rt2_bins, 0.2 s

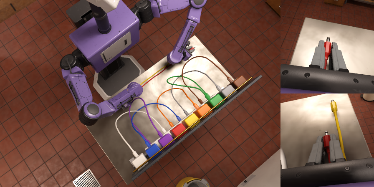R 341 -228 19, -4 -82 -57, -100 4 1, 16. L 356 423 19, 3 82 -57, 100 -4 0, 16. Base. Camera 593 -210 1345, -17 13 -98, 64 77 -1

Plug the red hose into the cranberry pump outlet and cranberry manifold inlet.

0 128 128 128 128 128 128 255 128 128 128 128 129 128 254 128 128 128
